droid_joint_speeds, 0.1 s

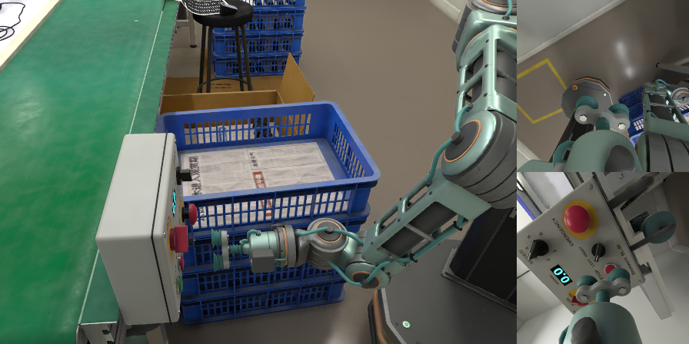R joints 89 -16 -23 95 70 26 23, 589 -472 760, 65 -76 0, 20 18 -96, 40. L joints 139 -7 59 95 47 -45 16, 455 -57 940, 0 0 -100, 0 -100 0, 40. Torso joints 532. Camera 902 -175 1296, -63 -43 -65, -58 82 3

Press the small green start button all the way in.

[0.00, 0.12, 0.10, -0.62, -0.17, -0.11, -0.64, 0.00, -0.02, 0.01, 0.00, 0.03, -0.01, 0.05, 0.02, 0.00, 0.016]
